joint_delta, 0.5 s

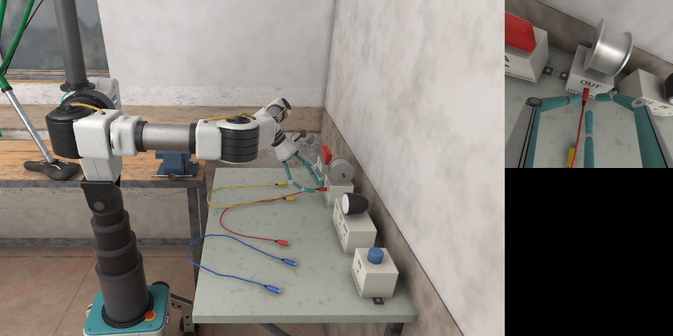R joints 92 12 -96 82 -133 85 3, 711 23 64, 64 -21 -74, -32 -95 0, 30, tips 0 -22 200, 18 10 200, -19 11 199. Torso joints 334. Base. Camera 384 -1026 696, 8 88 -47, 100 -9 1

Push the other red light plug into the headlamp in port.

R524608495701518602611501t500499500i501500500m500500500 B500500500
